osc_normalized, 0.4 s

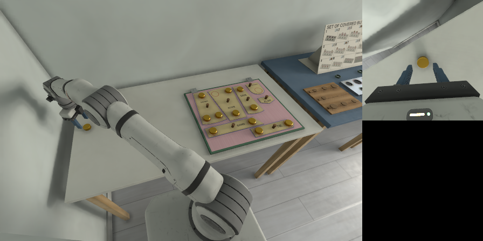R 632 470 56, -1 0 -100, 92 -39 -1, 54. Base. Camera -4 129 718, 60 -17 -78, -28 -96 0

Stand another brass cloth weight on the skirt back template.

[-0.002, -0.012, -0.172, 0.000, 0.000, 0.000, 0.01, 0.000, 0.000, 0.000]
